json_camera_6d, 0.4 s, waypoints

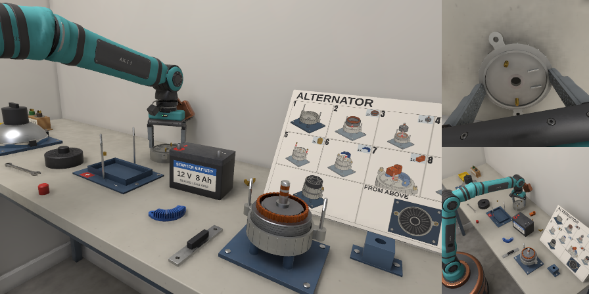R -183 -6 937, -5 96 29, -99 -8 9, 98. Base. Camera 318, 5 -96 -29
{"arm": {"position": [-0.183, -0.006, 0.937], "rotation": [-0.107, 0.281, -0.954, -0.993, -0.080, 0.088], "gripper": 0.098}, "base": [0.000, 0.000, 0.000]}

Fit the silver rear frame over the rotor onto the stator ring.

{"arm": {"position": [-0.183, -0.005, 0.937], "rotation": [-0.105, 0.281, -0.954, -0.993, -0.080, 0.086], "gripper": 0.086}, "base": [0.000, 0.000, 0.000]}
